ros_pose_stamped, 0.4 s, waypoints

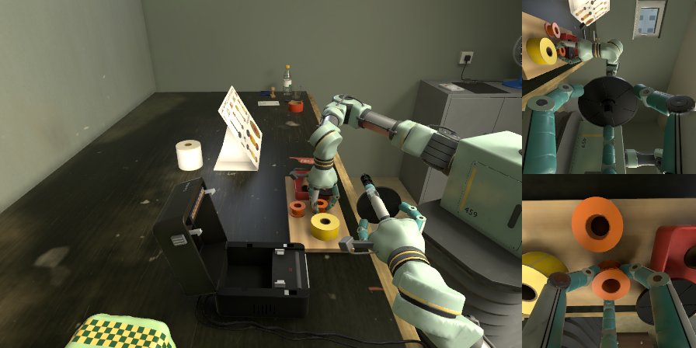R 364 -351 860, 0 -1 -100, -79 -62 0, 33, tips 0 -23 147, 22 13 147, -22 13 147. L 421 -25 1080, -37 -93 0, 47 -19 86, 80, tips 0 47 146, 42 -25 146, -42 -25 146. Base. Camera 824 402 1456, -28 -83 -48, -94 33 -1
right_pose: {position: {x: 0.3644, y: -0.3509, z: 0.8597}, orientation: {x: 0.900, y: -0.436, z: 0.002, w: 0.002}}
right_gripper: {position: 0.0332}
right_thumb: {thumb_x: 0.0000, thumb_y: -0.0228, thumb_z: 0.1471}
right_index: {index_x: 0.0223, index_y: 0.0125, index_z: 0.1471}
right_middle: {middle_x: -0.0218, middle_y: 0.0128, middle_z: 0.1472}
left_pose: {position: {x: 0.4212, y: -0.0250, z: 1.0805}, orientation: {x: 0.705, y: 0.052, z: -0.310, w: 0.635}}
left_gripper: {position: 0.0801}
left_thumb: {thumb_x: 0.0000, thumb_y: 0.0471, thumb_z: 0.1462}
left_index: {index_x: 0.0416, index_y: -0.0247, index_z: 0.1463}
left_middle: {middle_x: -0.0417, middle_y: -0.0251, middle_z: 0.1463}
base: {forward: 0.0000, left: 0.0000, turn_left: 0.000}

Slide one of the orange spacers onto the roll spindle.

right_pose: {position: {x: 0.3637, y: -0.3511, z: 0.8719}, orientation: {x: 0.900, y: -0.436, z: 0.002, w: 0.002}}
right_gripper: {position: 0.0142}
right_thumb: {thumb_x: 0.0000, thumb_y: -0.0009, thumb_z: 0.1361}
right_index: {index_x: -0.0027, index_y: -0.0015, index_z: 0.1321}
right_middle: {middle_x: 0.0052, middle_y: -0.0032, middle_z: 0.1312}
left_pose: {position: {x: 0.4207, y: -0.0254, z: 1.0806}, orientation: {x: 0.690, y: 0.051, z: -0.318, w: 0.649}}
left_gripper: {position: 0.0652}
left_thumb: {thumb_x: 0.0000, thumb_y: 0.0179, thumb_z: 0.1385}
left_index: {index_x: 0.0018, index_y: -0.0045, index_z: 0.1313}
left_middle: {middle_x: -0.0008, middle_y: -0.0050, middle_z: 0.1303}
base: {forward: 0.0000, left: -0.0001, turn_left: 0.000}
